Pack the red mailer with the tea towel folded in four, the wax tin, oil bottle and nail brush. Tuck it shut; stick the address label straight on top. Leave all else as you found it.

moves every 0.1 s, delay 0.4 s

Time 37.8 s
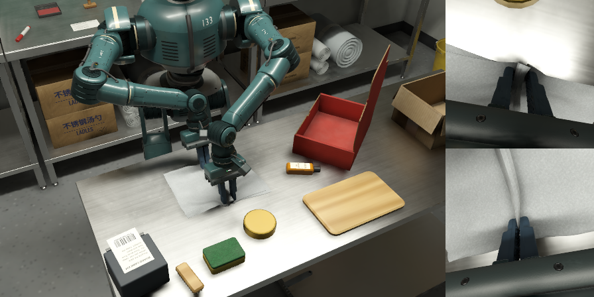C542 R487752512514595473411500454004e411675509 L505752476509598481411499454015e542672542

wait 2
R499496499 L500497500
R500487499 L500488500
R501474499501500500500 L501474500
R501464500501499500500 L501464501
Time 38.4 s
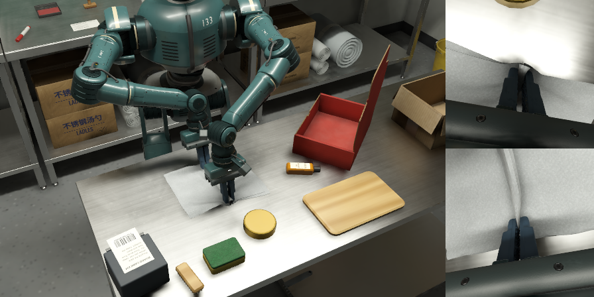C542 R487752512514595473411500454004e411675509 L505752476509598481411500454008e542672542

R500459498 L501460500500499500500
R499458497500498501500 L502460500500498500500
R499457495500495501500e492476505 L504458500499495500500
R499457494499492502500e492475506 L508457500499492501500
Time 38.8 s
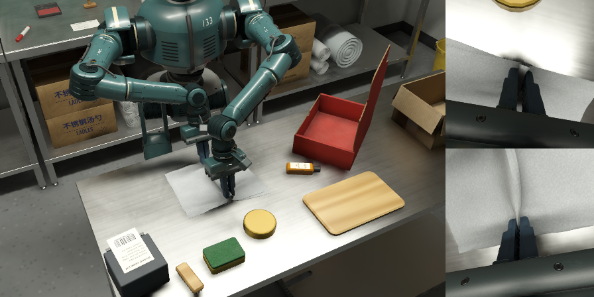C542 R487743512513596474411500454004e409670509 L505742476509598482411500454008e544667543

R498456492498489503500 L511456500498489502500
R497458489498486504500 L513458500498487503500
R496461484497481504500 L515461502496483504500
R496466481495477505500 L518465503495479505500
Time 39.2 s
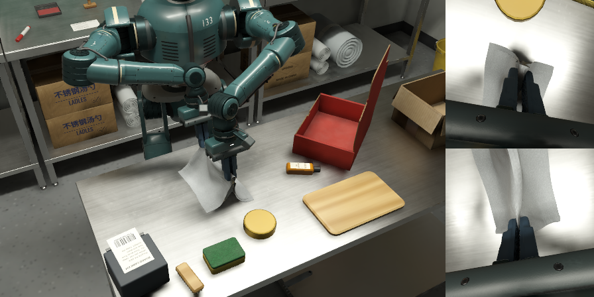C542 R486727510514596475414499449004e406663511 L507727476510598481414499450008e545660545

R497472479493475506500 L519472505493476506500
R498477478492475506500 L519478506493476505500
R498482477491474506500 L517483507492476504500
R498485476491474505500 L515485507491475504500
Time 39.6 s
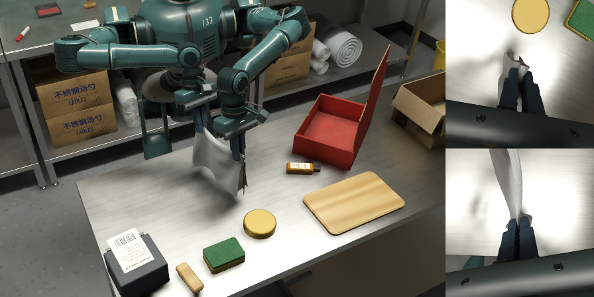C542 R485709505515595474428492431004e403655513 L512710477509597478427492432007e549651549

R500487475491474504500 L513487508491475503500e508483516
R501489475491474503500 L512489509491475502500e505482515
R503492476490474502500 L509491510491476501500e502484513
R503494476490474501500 L508492510491476501500e499486510
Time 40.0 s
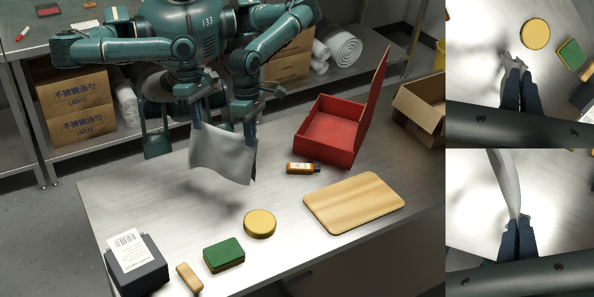C542 R484699494518593467464476410004e399653515 L521700480511595470460476411004e558643558

R504496476491475500500 L506495509491476500500
R504496477492477499500 L504496509492478499500
R503498483494483500500 L502498507495483499500
R502499490496489500500 L502498504497489499500
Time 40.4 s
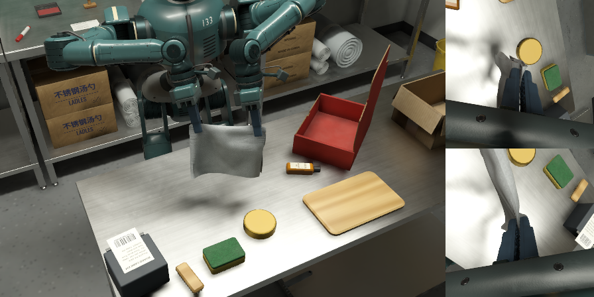C542 R485696485527589464495464407004e397654515 L524696483520591463489465407004e559637562

R502500496498495500500 L502500502498495499500
R500500498 L501501501
hold
R499500500
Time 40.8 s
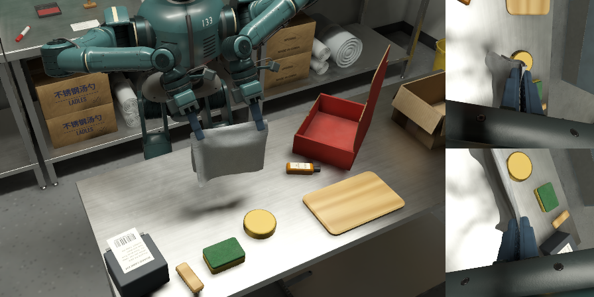C542 R487694477538585464522454414004e394658514 L526694487531587462515456412004e556633564

hold
hold
hold
hold
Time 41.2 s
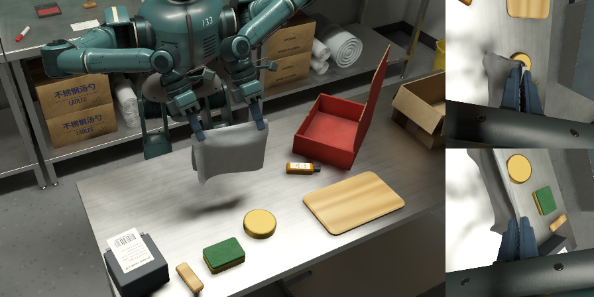C542 R487694476540585465524453415004e394659514 L526694487533586461517454413004e555632564

hold
hold
hold
hold
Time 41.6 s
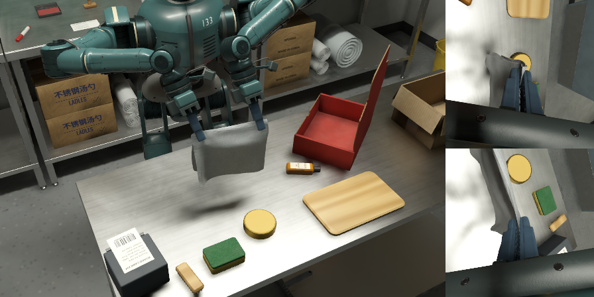C542 R487694476540585464524453415004e394659514 L526694487532586461517454413004e556632564

B500500505
B500500515
B500500526
B500500537
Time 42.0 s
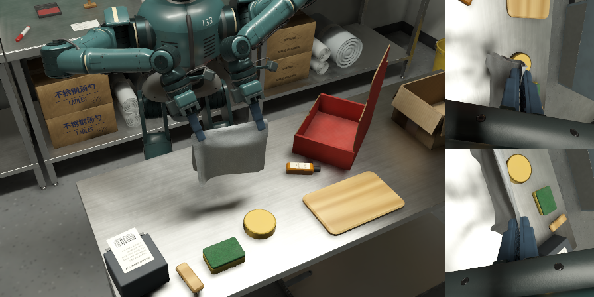C542 R487694476540585464524453415004e394659514 L526694487532586461517454413004e556632564

B500500548
B500500557
B500500564
B500500571
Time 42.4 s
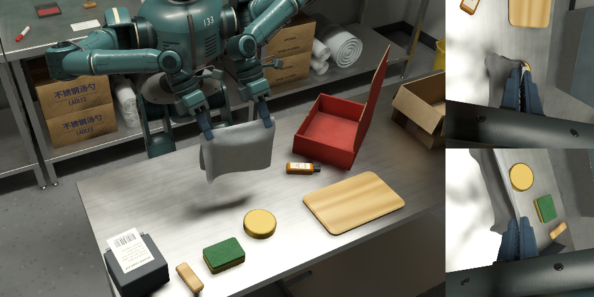C542 R497694478542585467529453417004e401659509 L534694491535586464523454414004e559632571

B500500576
B500500579
B500500581
B500500581
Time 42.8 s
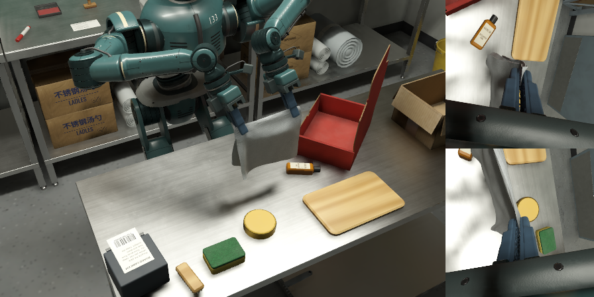C542 R518694485546585474542453422004e415659502 L553694504540586469536454419004e564632583

B500500579
B500500575
B500500570
B500500564
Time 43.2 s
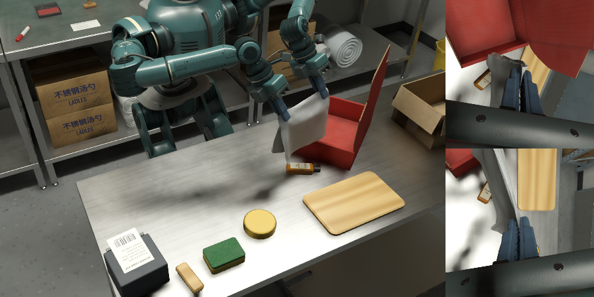C542 R546694501551585486559453434004e442659493 L576694528546586480554454429004e568632607

B500500556
B500500547
B500500537
B500500526
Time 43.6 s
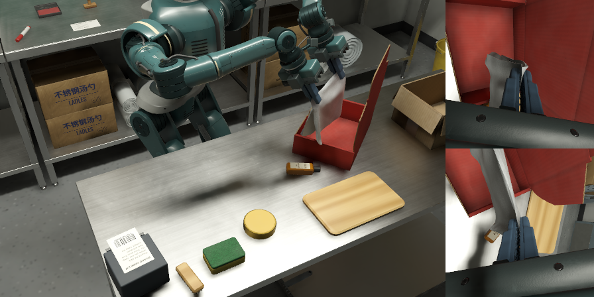C542 R569694521553585497572453449004e469659491 L592694554549586490568454443004e567632630

B500500515
hold
hold
hold
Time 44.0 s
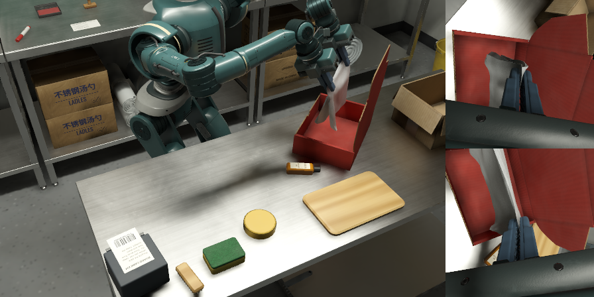C542 R580694535553585504578453459003e487659493 L599694571550586497575454452004e563632645

hold
hold
R503502498499500499500 L503502498500500499500
R508505494499500497500 L508505494499500497500
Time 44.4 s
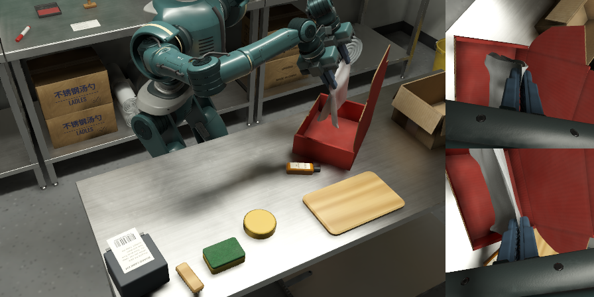C542 R581694537553585505579453460003e490659494 L599694573550586498576454453004e562632647

R515509490498500495500 L515509490497500495500
R520512485496500493500 L520512486496500494500
R523515483496500492500 L523514484496500492500
R525516482496500492500 L525515483496499491500
R525517482495499492500 L525516483495499492500
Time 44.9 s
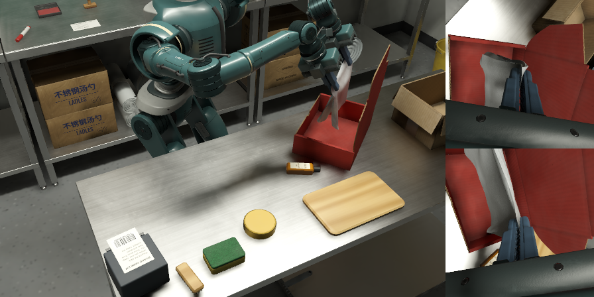C542 R583695536555583504577451460003e490660494 L602696571553585497574452454004e563633646

R523518484495499492500 L523518484496500492500e510522489
R518521488497500494500 L518520488497500494500e513527493
R513524491498500496500 L512523491498500496500e513527496
R508525495 L508524495498500498500e512526498
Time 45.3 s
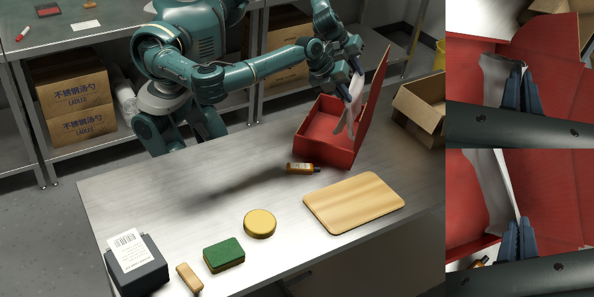C542 R594702529564577500571440464003e492664493 L611701565562578493569441457004e564637641

R504526497 L504526498e511525500
R500527500501500501500 L501526500500500501500
R496525502502500503500 L497525502502500503500
R488522506503500506500 L488522506503500506500
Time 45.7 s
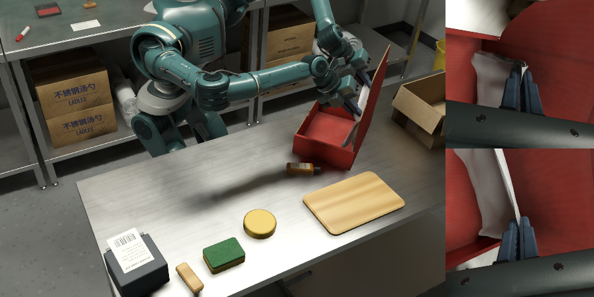C542 R601711524570572498567434467003e494670494 L618710560567573490564435460004e569647637

R481518510504500509500 L481519510505500509500
R476515512506500511500 L476515513506500511500
R474513513507500513500 L474513513507500513500
R473512514507500514500 L473513514507500514500
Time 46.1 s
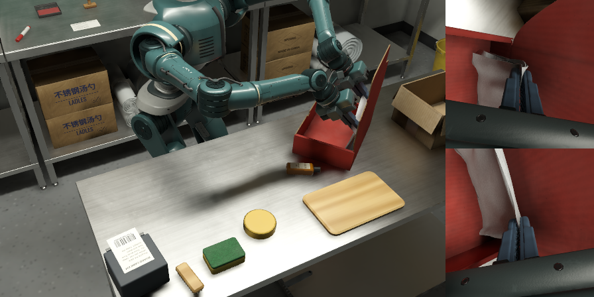C542 R600721525568574499569436465003e495675494 L618721560565575491566437459004e572655636

R474513514507500514500e498498499 L474513514507500514500
R475516513507500514500 L475516514507500514500
R477518512506500513500 L477518512507500513500
R480520510506500512500 L481520510506500512500
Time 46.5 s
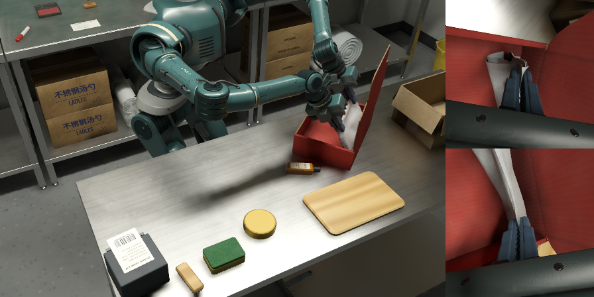C542 R590728530554584506578452461003e493676493 L608728565552586497575453454004e573657637

R485521508505500510500 L485521508506500510500
R489522506505500509500 L489522506505500508500
R491521504504500507500 L492521504504499507500
R494517503503500505500 L495517503503499506500e500508495
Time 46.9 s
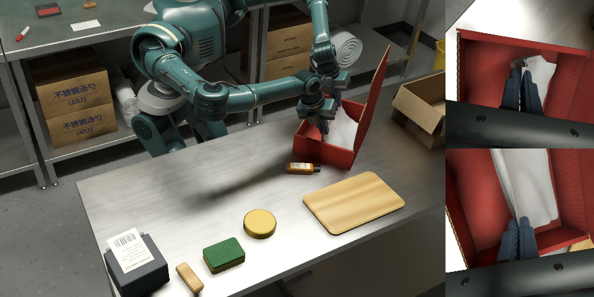C542 R579736535535592515586474457003e493678492 L597736571532594507583475450004e575661639

R496512502502500504500 L496512502502500504500
R498507501 L498506501
R499502500500500501519 L499502500500500501518
L500500500
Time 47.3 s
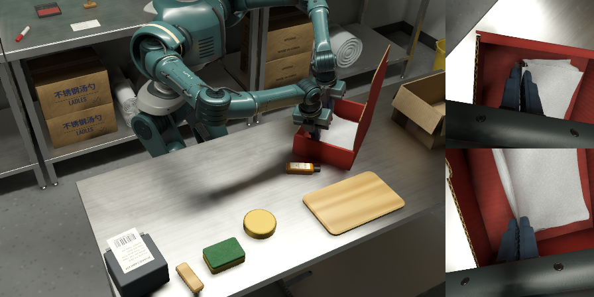C542 R575744537526594520588485455003e494681493 L593744573523597512585486450004e575665637

hold
hold
hold
hold
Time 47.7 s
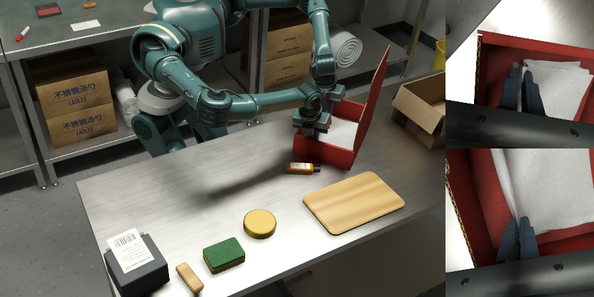C542 R574746538523595521589488455009e495683494 L592746573520597513586489449011e575667636

R500494500 L499493500
R500487500 L499486501
R499479500 L499479501
R498475500 L499475502
R497472499500500499500 L499473503498500500500
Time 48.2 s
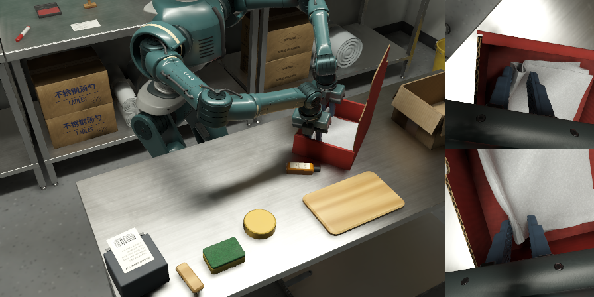C542 R574746538523595521589488455022e495683494 L592746573520597513586489449022e575667636

R495471497 L500470506496501500500
R492465491501500497500 L502464511493503501500
R487460484501499496540 L504459516491506501540
R481468472501499498540e470488485 L505465518494515499540
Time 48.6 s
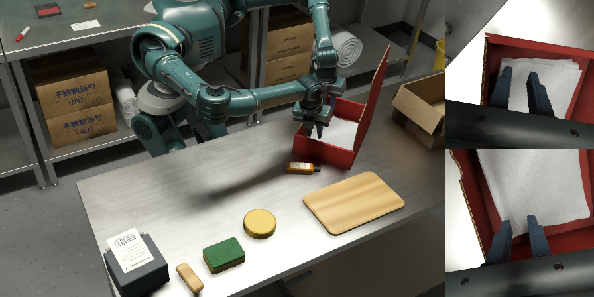C542 R574738538524595521589488455022e494679493 L592738574520597513586489449022e575663638

R476480462502500500540e467492485 L506476517498524497540
R474495455502500502540 L507487514502529496540
R473503453502500503540 L506493512504530495540
R473506453502500503540 L506495512505530495536
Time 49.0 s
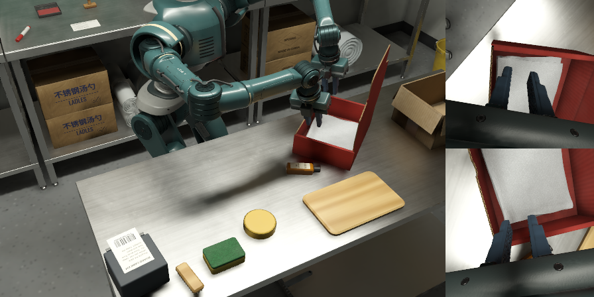C542 R570724534527594521588484456028e488674489 L593723578520598503583485447027e575656650

R473506452502500503540 L506496512505531495500e498497518
R474506452502500503537 L506496511504531495500
R473506453502500503500 L505496511504530495500
R473506453502500503500 L505496512505530495500
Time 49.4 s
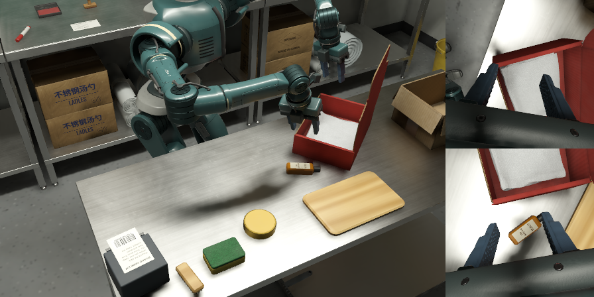C542 R560719516526594524588487455064e473673483 L595716584525597495556481419063e575654661

R473506453501500503500 L505495512505531495500
R474508453501500503500 L505495511504531495500
R474509453502500503500e491502499 L505496511504531494500
R474511453e494501499 L505496511504531494500
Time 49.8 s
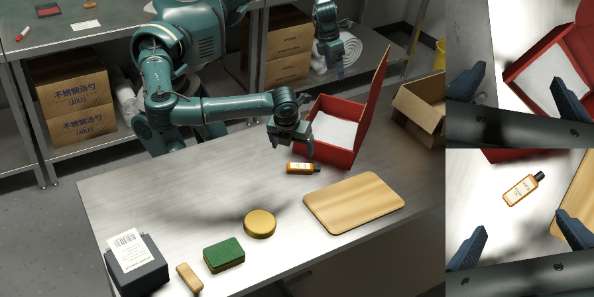C542 R549722496522594527589492455100e462676480 L597714589529595489514485402090e574653670

R474513454501500502500e497500500 L504496511505531495500
R475513457501500502500e500503500 L504496511505530495500
R478511462 L504496512504530495500
R484509472500500501500 L504496512504531495500
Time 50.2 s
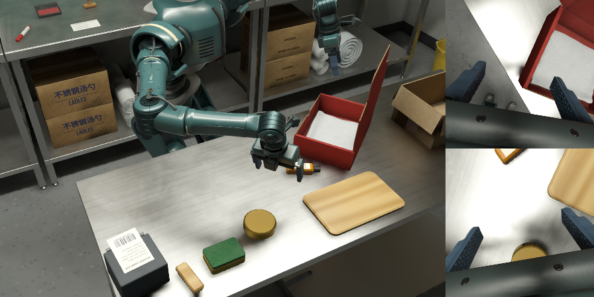C542 R538725475518594529589496455110e456677479 L599712594530594482468492405090e573655678

R490506482 L504496512504531495500
R496503491500500501500 L504496511504531495500e495503514
L504496512504531495500
L504495512505531494500
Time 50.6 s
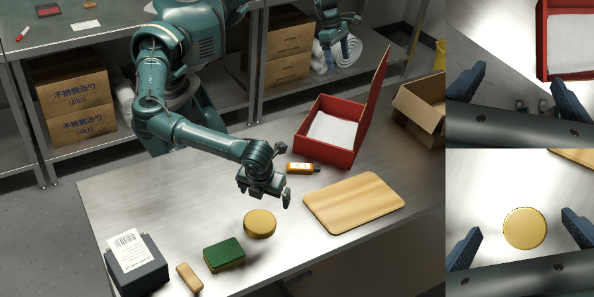C542 R528730457517594531589499455110e455679479 L601710599528593475430502428090e571658686

L504496512505531494500
L504495512504531495500
L503496513504530495500
L503496512504529495500
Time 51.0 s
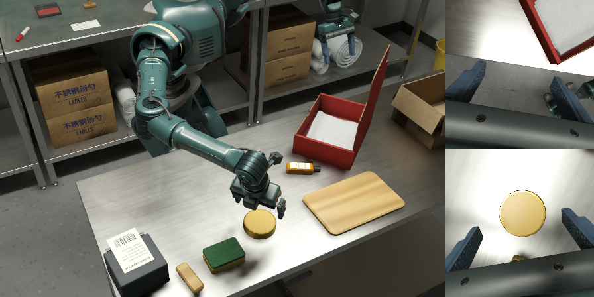C542 R525732452515594531589500455110e457679480 L603708604522593469407511466090e569660693

L503497510504527495500
L503498507503520496500
L501499505502513498500
L501499503501506499500
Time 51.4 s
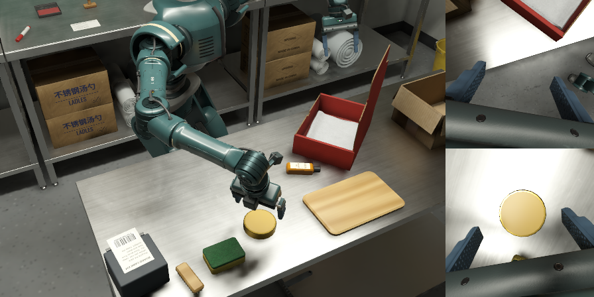C542 R525732452515594531589500455110e456679480 L604707610516593467403520511090e568663697

hold
hold
hold
R500507500
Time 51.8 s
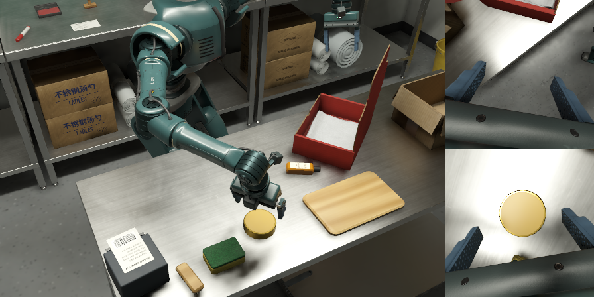C542 R525732452515594531589500455110e456679479 L605706613511594467412524540090e567664698

R501515500
R501525500
R501531501
R502532503
R503527505
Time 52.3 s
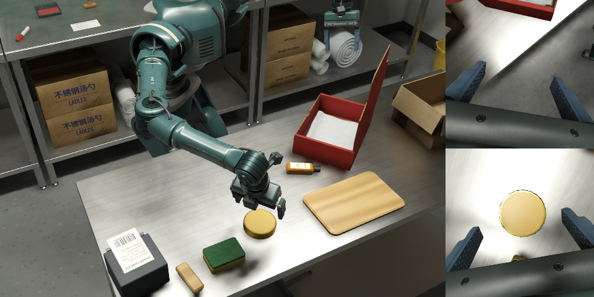C542 R525733452515594531589500455110e456679480 L605705613511594467412524541090e567664698

R503521505
R502516505
R501509503
hold
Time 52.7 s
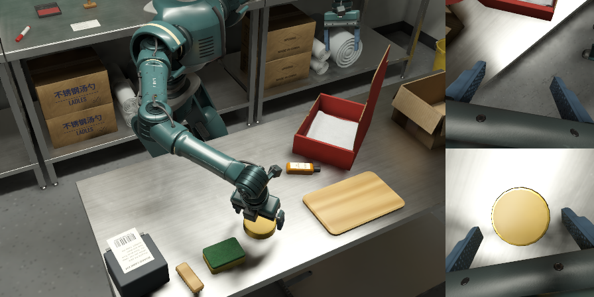C542 R526744452515594531589500455110e458683480 L605705613511594468412524541090e567664698

hold
R500500500500500500460
R500500500500500500460
R500500500500500500460
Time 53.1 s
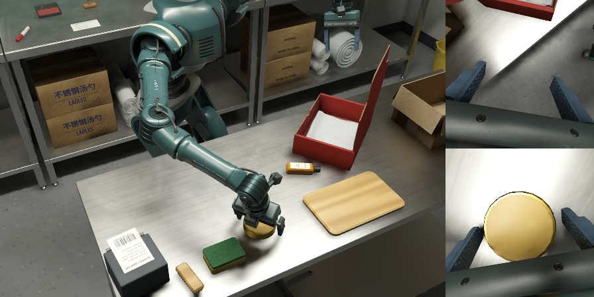C542 R527751454515594531589500455110e458686480 L605705613511594468412524541090e567664698

R500500500500500500460
R500500500500500500460
R500500500500500500490
R500500500500500500490
R500500500500500500490
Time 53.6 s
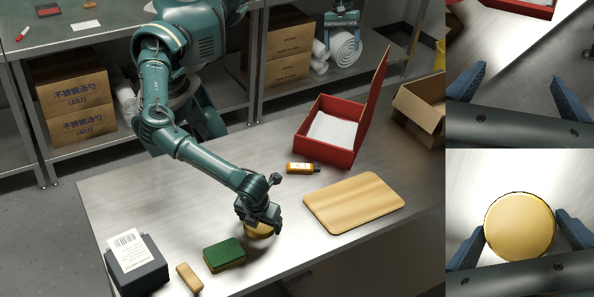C542 R527751454515594531589500455091e458686480 L605705613511594468412524541090e567664698

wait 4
R499493497
R498484495
R498474495
R500469498
R509469511
R519472526
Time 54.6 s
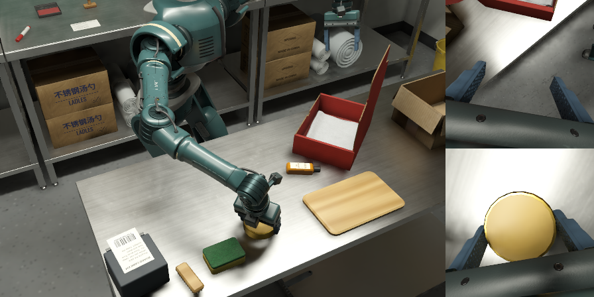C542 R527751454515594531589500455088e458686480 L605705613511594468412524541090e567664698

R527475538
R530476543
R531477544500500500500e512490502
R530477544e516489502
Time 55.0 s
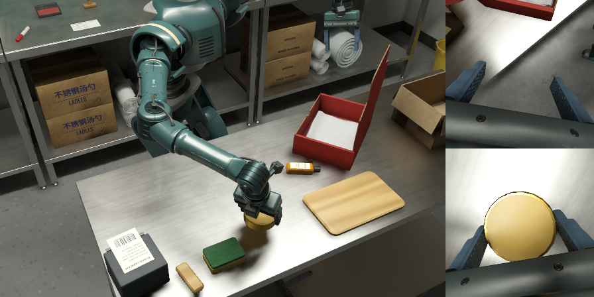C542 R529738456516594531589500455088e457681480 L605705613511594468412524541090e567664698

R531480545e519490503 Le499497500
R531483546
R532487547
R533492547
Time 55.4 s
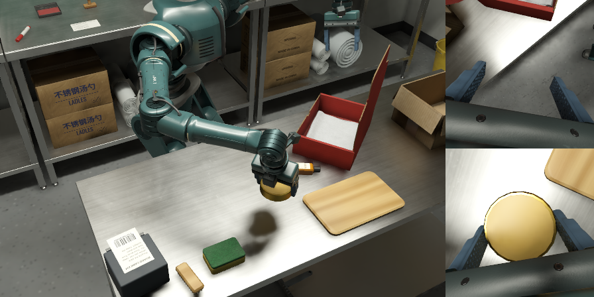C542 R541728474515594530589500455088e462677480 L605705613511594468412524541090e567664698

R533496548
R533499548
R533500548
R533500548e534495517
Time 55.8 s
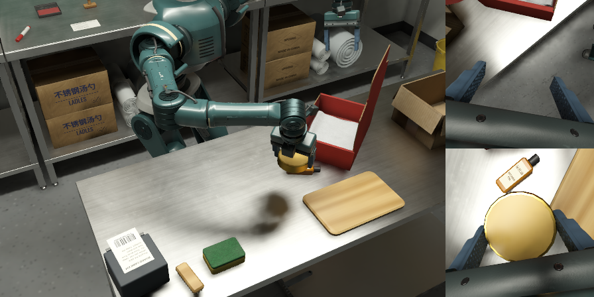C542 R552722491515594531589500455088e469675482 L605705613511594468412524541090e567663698

R532501548
R532501548
R532502548
R533503548
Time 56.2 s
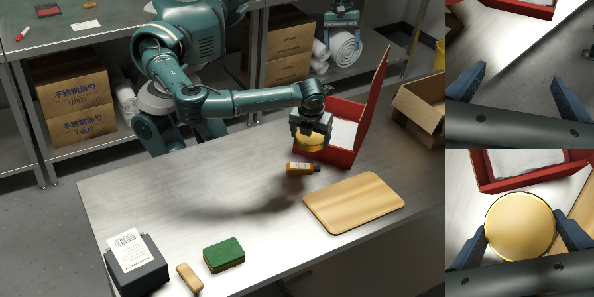C542 R566721512515594531589500455088e483674487 L605705613511594468412524541090e567663698

R533503548
R532504547
R528509543
R523517537
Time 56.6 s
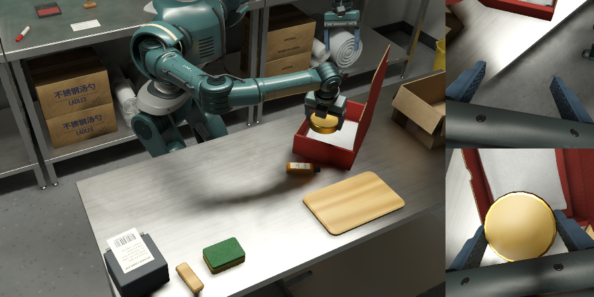C542 R581722535515594531589501455088e502673500 L605705613511594468412524541090e567663698

R517526528
R512532520
R508534515
R506531513
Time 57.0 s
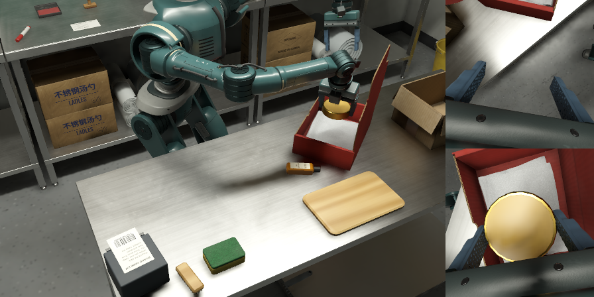C542 R593724552515594531589501455088e513675512 L605705613511594468412524541090e567663698

R504525508
R502520504
R500516501
R499513500
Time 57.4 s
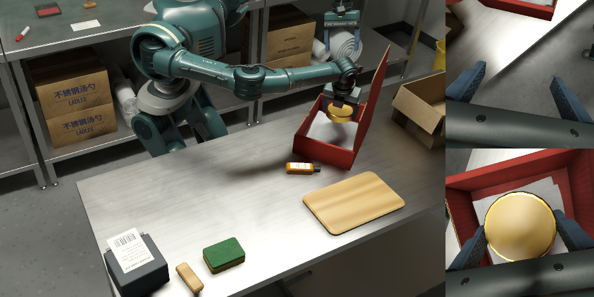C542 R598737562515594531589500455088e519681521 L605705613511594468412524541090e567663698

R500507499
R500502499499500500515
hold
R500499501500500500500
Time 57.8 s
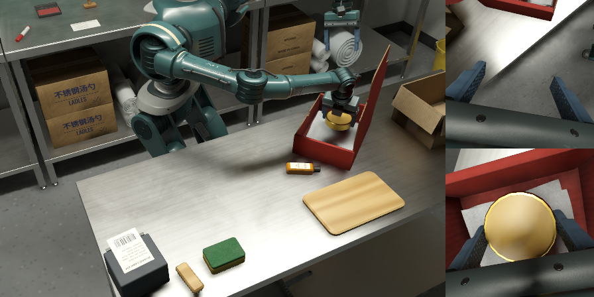C542 R599746564515594531589500455088e520686524 L605705613511594468412524541090e567663698

R500500500
hold
hold
hold
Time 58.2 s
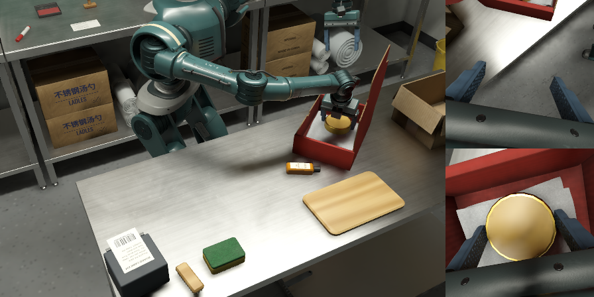C542 R599748564515594530589500455096e520687525 L605705613511594468412524541090e567663698

R500493500
R500485500
R499474497
R496466493
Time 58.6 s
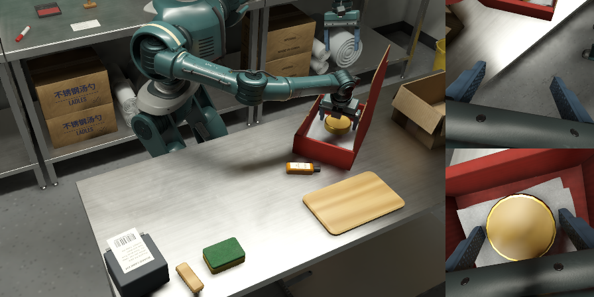C542 R599748564515594531589500455103e520687525 L605705613511594468412524541090e567663698

R493457486500501500500
R489454479500503500460
R482462469500512501460e480473469
R475476462499521503461e470478462
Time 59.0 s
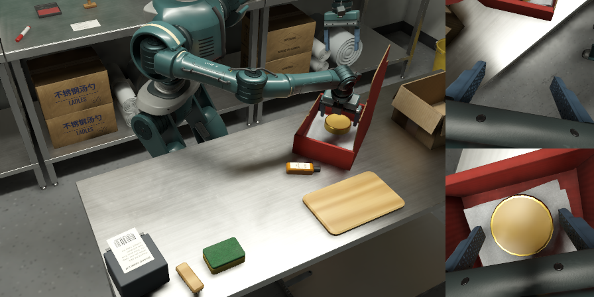C542 R599740563516594530589500455103e519682522 L605705613511594467412524541090e567663698

R469490456499530504500e466484460
R467500454499535505500
R466505454498537505500
R466506454497536504500
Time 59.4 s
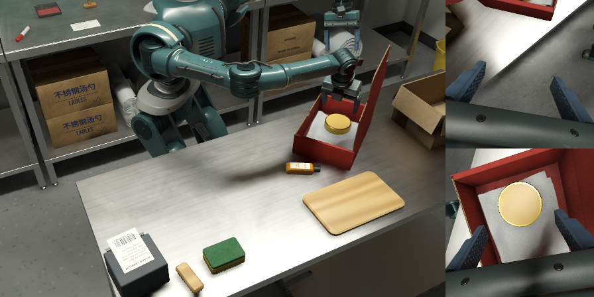C542 R594725555518594529586500448088e514674514 L605706613511594467412524541090e567663698

R466508454497534504500
R466511454498531504500
R468515458498526504500
R471516463497520503500
